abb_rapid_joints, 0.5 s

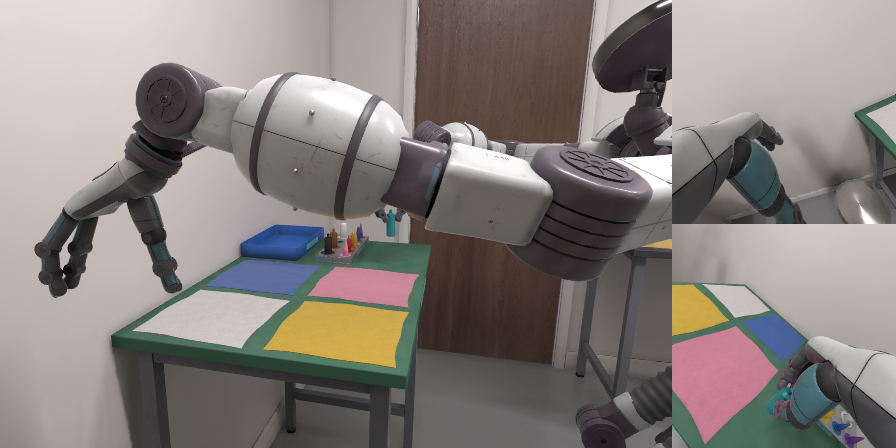R joints 115 61 -75 121 67 -72 45, 698 -204 161, -1 0 -100, 96 28 -1, 17, tips 21 40 153, 31 78 155, 6 77 154. L joints 118 51 -65 52 -113 70 -170, 954 610 216, 0 0 -100, -98 -20 0, 119, tips 21 13 152, 30 -130 154, 6 -130 154. Torso joints 373. Base. Camera 535 1078 413, 25 -95 -21, -97 -25 0
T_ROB_R: MoveAbsJ [114.8,61.3,-75.2,121.0,66.6,-72.4,45.4], vmax, fine, tool0;
T_ROB_R: g_MoveTo 17.2;
T_ROB_R: Set_thumb [21.0,40.0,153.4];
T_ROB_R: Set_index [30.6,77.8,154.9];
T_ROB_R: Set_middle [5.8,77.3,153.9];
T_ROB_L: MoveAbsJ [117.6,50.9,-64.5,52.4,-112.7,69.6,-169.6], vmax, fine, tool0;
T_ROB_L: g_MoveTo 119.0;
T_ROB_L: Set_thumb [21.4,13.5,151.9];
T_ROB_L: Set_index [29.9,-129.6,153.6];
T_ROB_L: Set_middle [5.8,-130.1,154.5];
Set_torso [372.6];
Set_base [0.0,0.0,0.0];

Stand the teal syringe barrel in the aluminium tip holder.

T_ROB_R: MoveAbsJ [115.2,61.6,-75.4,109.2,72.5,-67.0,30.3], vmax, fine, tool0;
T_ROB_R: g_MoveTo 2.4;
T_ROB_R: Set_thumb [22.1,49.9,150.6];
T_ROB_R: Set_index [29.6,69.8,152.9];
T_ROB_R: Set_middle [5.9,74.8,153.0];
T_ROB_L: MoveAbsJ [117.7,50.9,-64.5,52.4,-112.7,69.7,-169.6], vmax, fine, tool0;
Set_torso [371.8];
Set_base [0.0,-0.1,0.0];
